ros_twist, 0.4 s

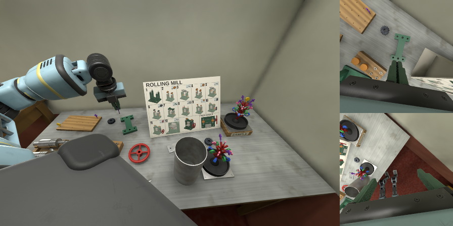R 535 -257 384, 0 0 -100, 0 -100 0, 110. L 372 512 183, 11 19 -98, 86 -51 0, 3. Base. Head 36 41. Camera 172 50 522, 61 44 -66, 59 -81 0

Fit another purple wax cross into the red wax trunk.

right_twist: {linear: {x: 0.000, y: 0.000, z: 0.000}, angular: {x: 0.00, y: 0.00, z: 0.00}}
right_gripper: {position: 0.110}
left_twist: {linear: {x: 0.085, y: -0.280, z: 0.017}, angular: {x: -0.18, y: 0.16, z: -0.97}}
left_gripper: {position: 0.000}
cmd_vel: {linear: {x: 0.000, y: 0.000}, angular: {z: 0.000}}
head: {pan: 0.00, tilt: 0.00}
